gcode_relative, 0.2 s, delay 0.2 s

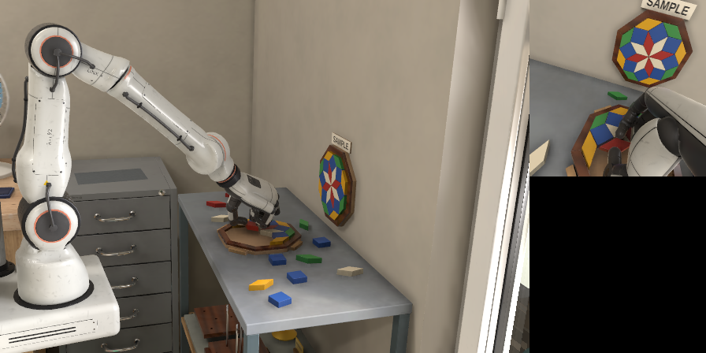R 579 96 28, 8 35 -93, 98 -21 0, 10, tips 24 42 156, 26 82 156, 9 64 89, -14 61 79, -31 59 72. Base. Camera -21 -1311 618, 39 87 -28, 92 -40 3

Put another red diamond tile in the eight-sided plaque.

G91 G1 X3.5 Y1.5 Z-1.6 A0.0 B0.0 C0.0 S0.0
M100 (thumb) -0.2 -3.1 1.2
M100 (index) -0.9 3.7 1.9
